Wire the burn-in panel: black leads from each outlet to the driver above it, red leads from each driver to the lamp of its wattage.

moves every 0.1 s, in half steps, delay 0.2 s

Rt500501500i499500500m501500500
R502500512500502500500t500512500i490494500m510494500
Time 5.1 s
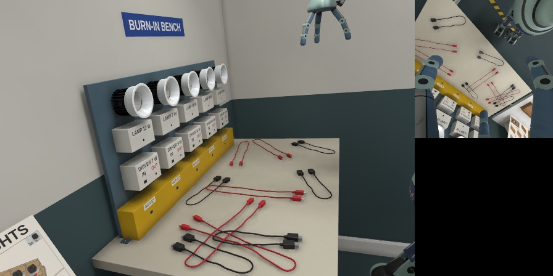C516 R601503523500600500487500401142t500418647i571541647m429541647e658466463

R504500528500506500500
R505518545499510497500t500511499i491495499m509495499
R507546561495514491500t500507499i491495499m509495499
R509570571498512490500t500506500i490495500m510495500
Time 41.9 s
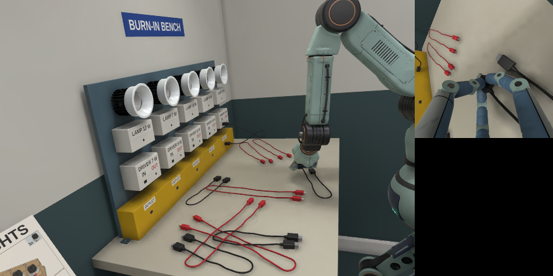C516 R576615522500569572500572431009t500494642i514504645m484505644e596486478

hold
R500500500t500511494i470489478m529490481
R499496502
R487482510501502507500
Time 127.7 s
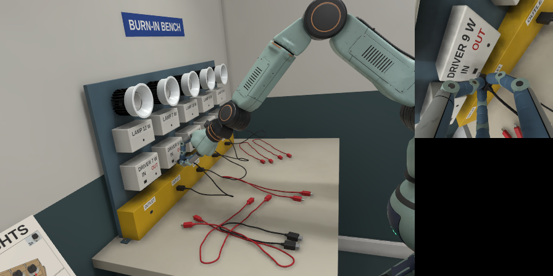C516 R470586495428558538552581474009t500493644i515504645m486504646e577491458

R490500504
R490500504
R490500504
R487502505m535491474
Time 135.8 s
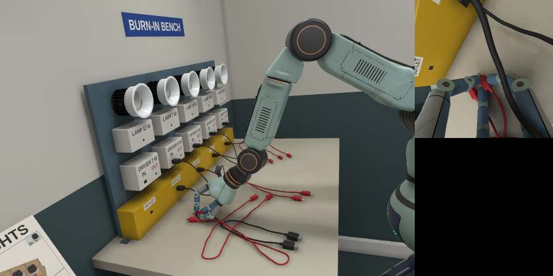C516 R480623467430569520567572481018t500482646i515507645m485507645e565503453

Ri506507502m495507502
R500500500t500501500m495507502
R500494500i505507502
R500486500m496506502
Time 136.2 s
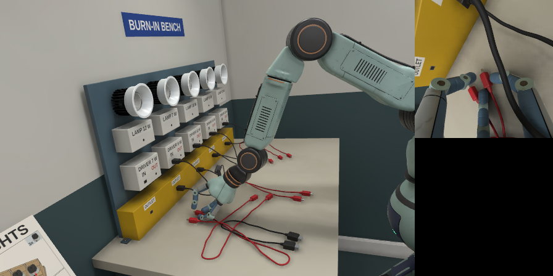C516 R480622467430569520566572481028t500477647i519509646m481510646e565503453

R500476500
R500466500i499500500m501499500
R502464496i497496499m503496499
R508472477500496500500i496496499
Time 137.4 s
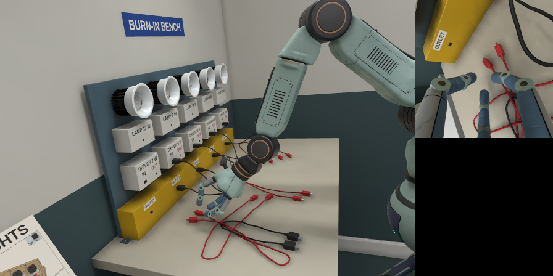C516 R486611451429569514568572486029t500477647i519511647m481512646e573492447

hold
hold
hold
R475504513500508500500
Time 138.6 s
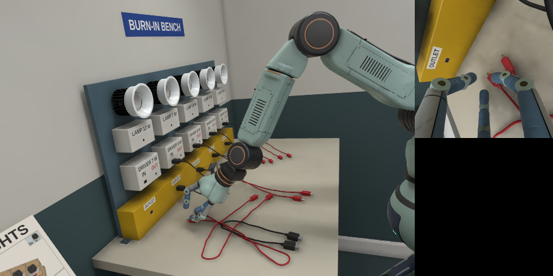C516 R475617458432570523566572477029t500477647i519511647m481512646e566501447

R502514501t500505500i495497500m504497500
R500508500
R500506500t500505500
R500506500t500505500i495497500m504497500
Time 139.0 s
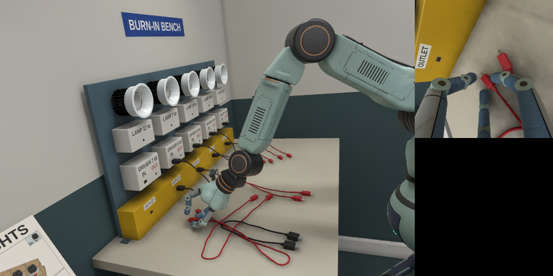C516 R475621458432570523566572477028t500478647i519511647m481511646e563504447

R500508500t500505500i495497500m504498500
R500508500t500505500i495498500m504498500
R500508500i498501500m501501500
R500510500t500505497i491497495m508498496
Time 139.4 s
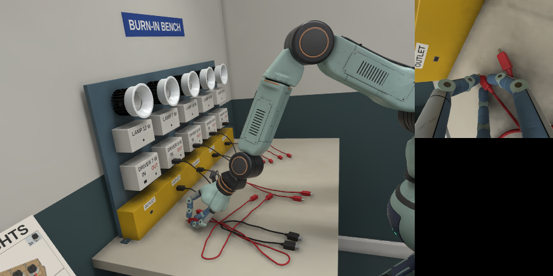C516 R475622458432570523566572477015t500485647i513506647m485507646e563505447

R499512502t500513492i481492488m519492489
Rt500521486i472487479m528487480
R500508500501502498500t500521487i472487479m528488480
Ri472488479
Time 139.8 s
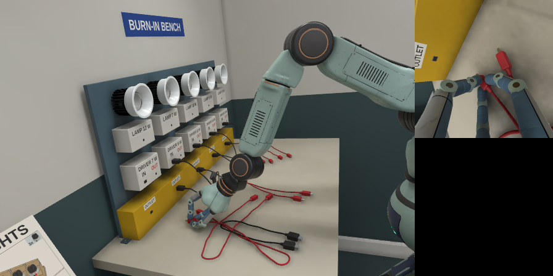C516 R475623458432569523565572477010t500488646i512503646m486504645e562505447

R501506498
R498492495499498497500
R494478489498496499500t500519488
R490472478500492500500t500516491i471488479m528488480
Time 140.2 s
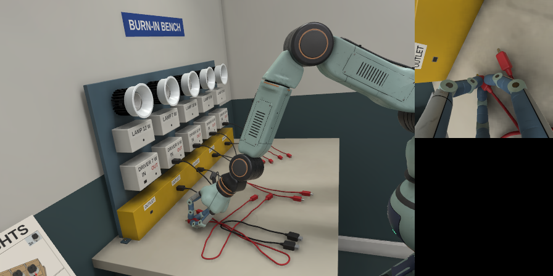C516 R475623458432569524565572477007t500490645i511503645m487504645e562506447

R486474466500488500500
R484478456500486500500
R482482449500484500500
R487488444500482500500t500514490i471487477m529488479
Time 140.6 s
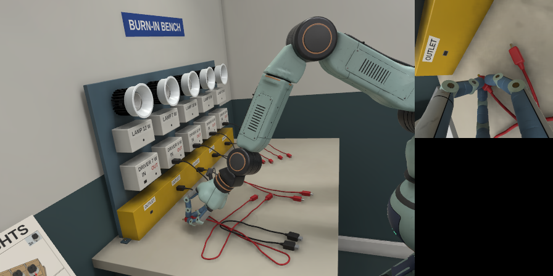C516 R472618453431569520567572481006t500493643i511503646m487504645e564503445

R491494440500480500500
R498498438500480500500
R502502438498480499500
R507508442498480499500t500513492i470488477
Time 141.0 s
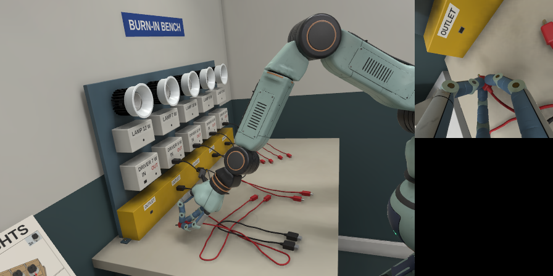C516 R470615442429569512568572489006t500493643i511504646m488505645e565502442

R513514449500482500500
R515518454500486500500m530489479
R514522462500488500500
R511526474500490500500
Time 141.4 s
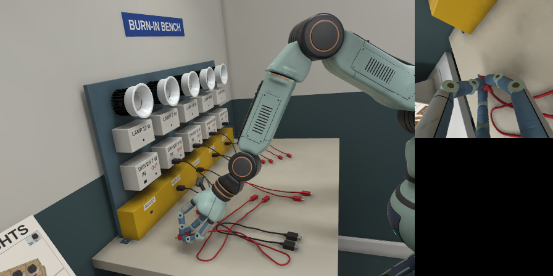C516 R470617429428570502570572499005t500493643i511504646m488505645e564502439

R508528486t500509495i476490484m523490485
R503518493t500503499i491497496m509497496
R501506498t500499500i501501500m499500500
Rt500497500i502502500m498502500
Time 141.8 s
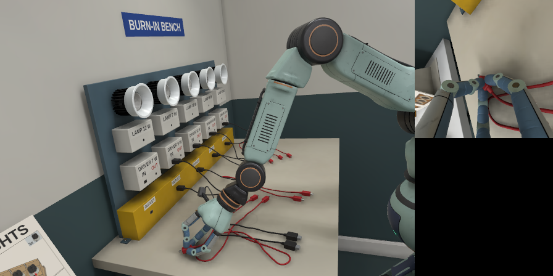C516 R473622421428570496570572505005t500493643i511504646m488505645e562505436

Rt500495500i504502500m496503500
Rt500489502i507506500m493506500
Rt500486503i508508500m492508501
Rt500491503i508509501m492509502
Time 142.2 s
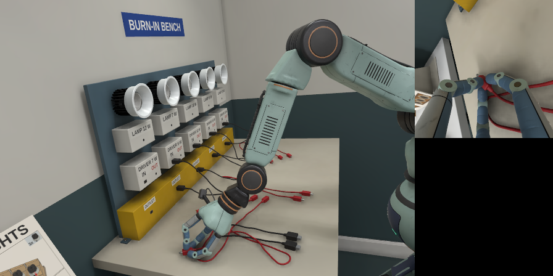C516 R473623421428570496569572505011t500490643i514504646m486505645e562505436

Ri507509501m492509502
R500500500i505509502m493509503
R500494500i505509502m493509503
R502486501m495508503
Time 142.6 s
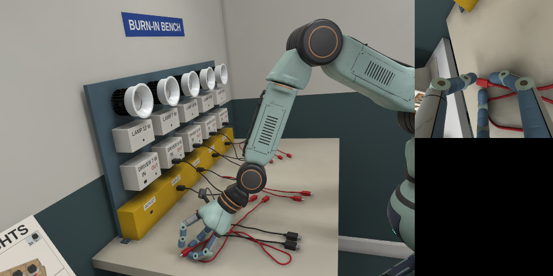C516 R473622421428569496569572504027t500478646i519508645m481509645e562505436

R502474501500500500500i502505502
R500454500i499500501m500502501
R500444500i497496500m504496499
R499462502i496495500m505494499
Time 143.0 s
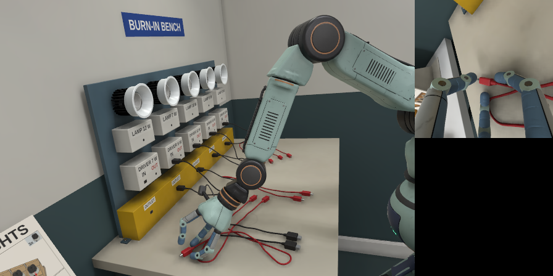C516 R473619421428570496569572505038t500478647i523517647m475517648e564503437

Rm505495499
Ri498498500
hold
R502496501500498500500t500497500i502500500m498501500
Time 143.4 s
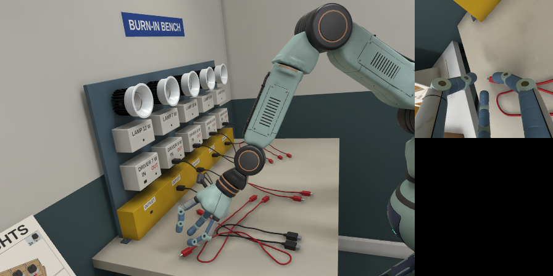C516 R473611421428570496569572505031t500478647i520513647m479513647e568498437

R510482502503494499500
R519466506508488497500
R529464508517476490500
R539468510524462484500
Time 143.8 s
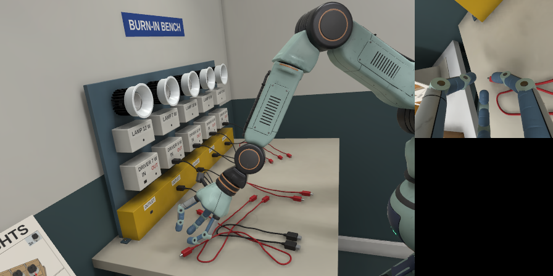C516 R474610421429570495570572507033t500476647i521512647m479513647e569496438

R545476511526452479500
R549480512530444476500
R549486512527440477500
R548488510523438477500
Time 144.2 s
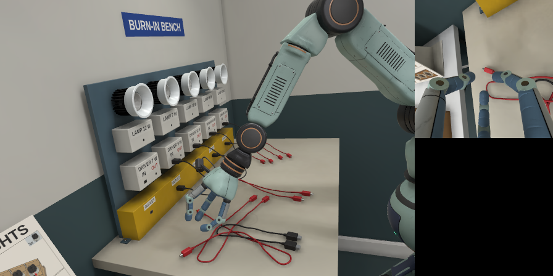C516 R482603423439578489571561536035t500475647i522512647m478513647e577488441

R546490509518436477500
R547494511516434478500
R546496509510432481500
R546496509506432481500
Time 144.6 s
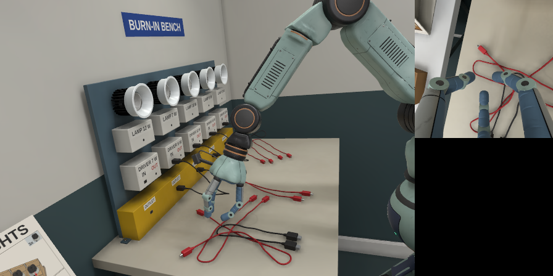C516 R494601425460590481553539575035t500475647i522512647m478513647e582485444

R545498511502432479500
R545502511500432480500
R545504511494432482500
R545506511491432481500
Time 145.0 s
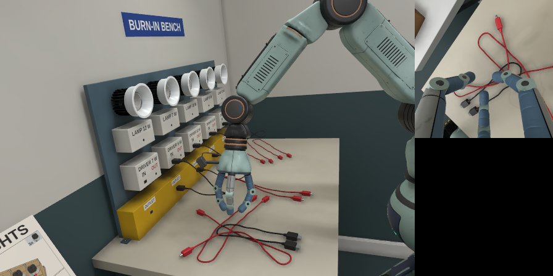C516 R505600427485595472514529595035t500475647i522512647m478513647e581485447

R544506510484434480500
R544510510480436481500
R543514512476438479500
R544516510472440479500
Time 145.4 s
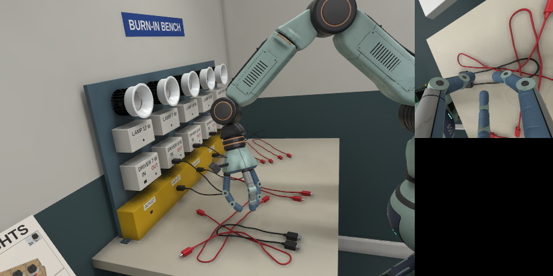C516 R515601429510594467475535590035t500475647i522512647m478513647e576490449

R539518510472448479500
R534522508473458482500
R528528505477468484500
R524530506482478486500
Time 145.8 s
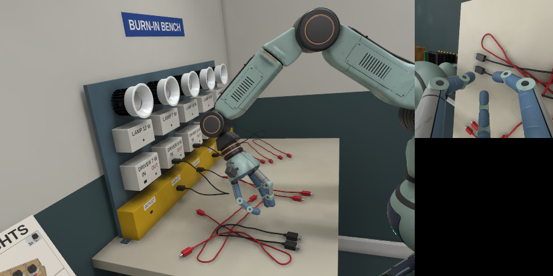C516 R526603431543581461444558559035t500475647i522512647m478513647e568499452

R514526504489490489500
R506522500497496492500
R503514499
R500504500500500500500
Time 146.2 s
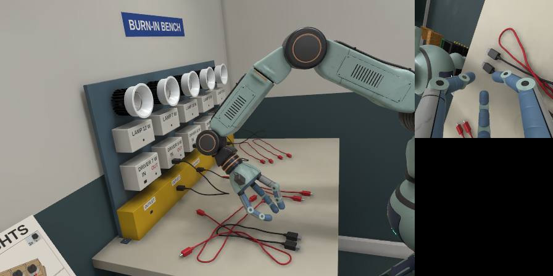C516 R532609432558570459442571540035t500475647i522512647m478513647e561508453

hold
hold
R518506488500498500500
R534512477500494500500
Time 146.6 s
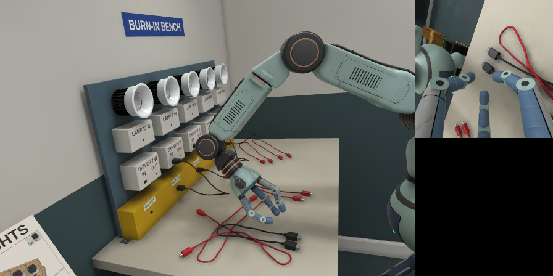C516 R532610432559569459443572539035t500475647i522512647m478513647e560510453

R540514473500492500500
R537516474500492500500
R522524483
R507530494
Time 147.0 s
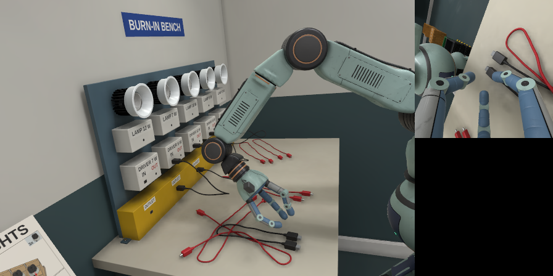C516 R538613428561569461441572537035t500475647i522512647m478513647e561508451

R500530500
R499526502
R500520500
R500514500t500505500i494497500m505497500
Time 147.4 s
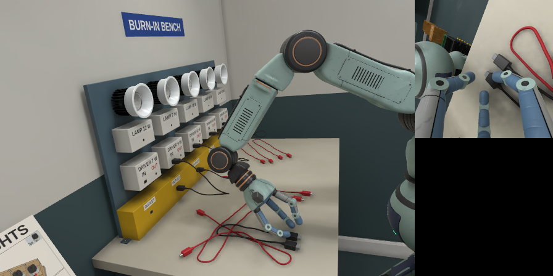C516 R541618426562569463441572536035t500475647i522512647m478513647e560510450

R500508500
R500508500t500505500i494497499m505497500
R500508500t500505500i494497499m505497500
R500508500t500505500i498500500m501501500
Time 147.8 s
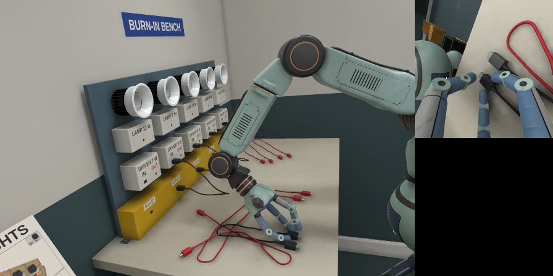C516 R541622426562569463441572536027t500478647i518510647m481511647e558512450

R500508500t500505500i499501500m500502500
R501508498t500505500
R501510498t500505500
R503512499t500502499i496501499m503502500
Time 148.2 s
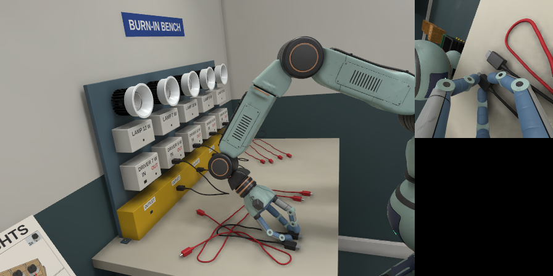C516 R541623426561569463441572536018t500484647i516506646m483506646e558513450

Rt500509495i487496494m513497495
Rt500517489i476491486m524492487
Rt500523485i470489480m529490481
R501506498
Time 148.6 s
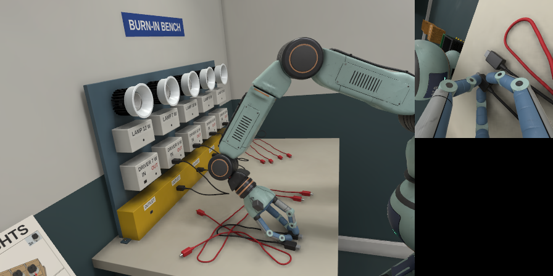C516 R540623426561570463441572536016t500486647i516504645m483504645e558513450

R500500500t500520488
R500490500
R500474500t500516490m529490481
R500456500t500513492i470488479m529489480
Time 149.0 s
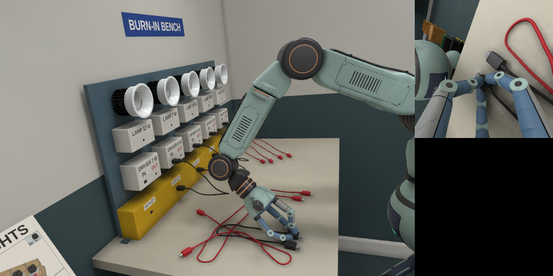C516 R541623426562569462441572536010t500491643i514503645m484503645e558513450

R500442500
R501442498
R501464498t500512493m530489479
R500488500
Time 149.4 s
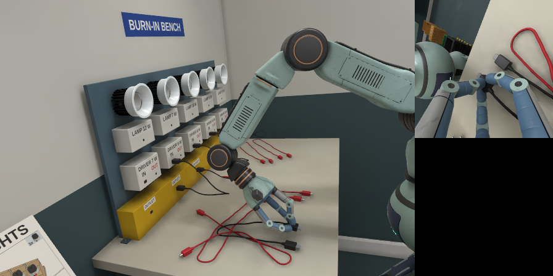C516 R541614426561570463440572536009t500494642i514504645m484504645e561507450

Rt500511493i469489478
hold
R499496502
R492482514502500505500t500511494m531490479
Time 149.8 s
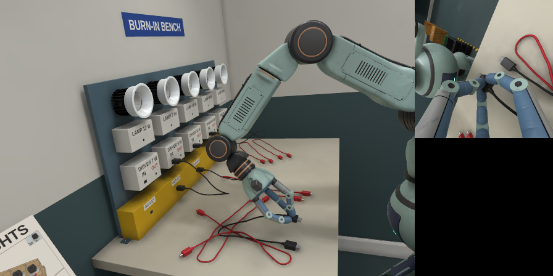C516 R541610426561570463441572536009t500494642i514504645m485504645e563504449

R484464528505498515500
R475452544509484525500
R470448555515468532500
R468454554519456536500t500510494i468490477m532490478
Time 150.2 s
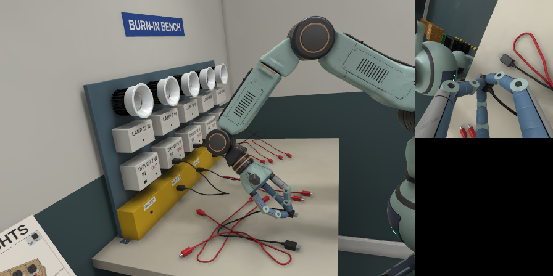C516 R539606429558573464437568537009t500494643i514504645m485504645e566501450

R467460551524446536500
R467468547525440532500
R469474541525436528500
R470480535526434522500
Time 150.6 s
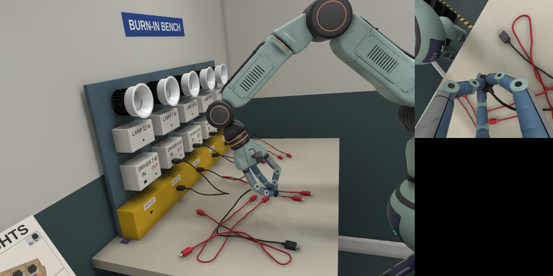C516 R532596442544590491413544521009t500494643i514504645m485504645e575490448

R470484531525432517500t500509495m532491478
R469488528525430513500
R470492524525430508500
R467496521526430505500t500508496
